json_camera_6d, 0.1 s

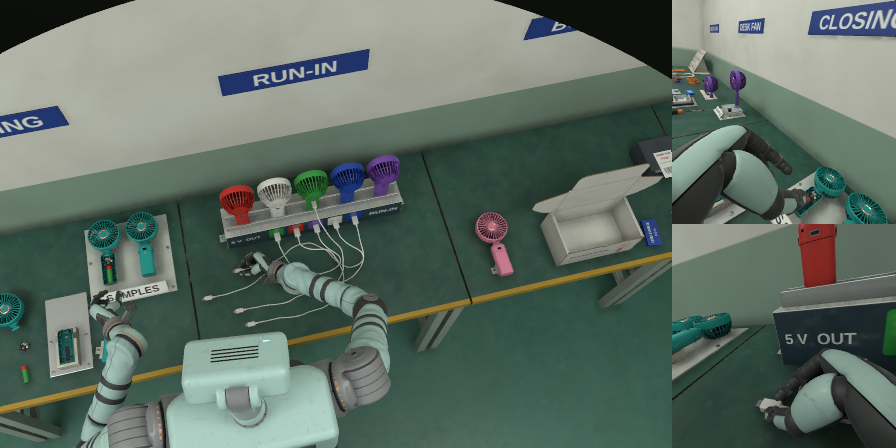R -283 136 1996, -81 40 43, -22 -89 41, 1, tips 13 30 104, 14 50 105, 5 37 59. L -566 176 1679, 6 -50 86, 100 7 -2, 11, tips 13 -23 104, 13 -56 106, 5 -36 62. Base. Camera 1894, 2 -41 -91
{"right": {"position": [-0.283, 0.136, 1.996], "rotation": [-0.547, -0.232, -0.805, -0.225, -0.885, 0.408], "gripper": 0.001, "thumb": [0.013, 0.030, 0.104], "index": [0.014, 0.050, 0.105], "middle": [0.005, 0.037, 0.059]}, "left": {"position": [-0.566, 0.176, 1.679], "rotation": [0.051, -0.861, -0.507, 0.997, 0.072, -0.022], "gripper": 0.011, "thumb": [0.013, -0.023, 0.104], "index": [0.013, -0.056, 0.106], "middle": [0.005, -0.036, 0.062]}, "base": [0.000, 0.000, 0.000]}

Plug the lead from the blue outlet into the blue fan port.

{"right": {"position": [-0.283, 0.137, 1.996], "rotation": [-0.548, -0.233, -0.804, -0.224, -0.885, 0.409], "gripper": 0.000, "thumb": [0.014, 0.040, 0.101], "index": [0.015, 0.038, 0.101], "middle": [0.005, 0.037, 0.057]}, "left": {"position": [-0.566, 0.176, 1.679], "rotation": [0.051, -0.860, -0.507, 0.997, 0.072, -0.022], "gripper": 0.011, "thumb": [0.013, -0.023, 0.105], "index": [0.013, -0.056, 0.105], "middle": [0.005, -0.037, 0.063]}, "base": [0.000, 0.000, 0.000]}
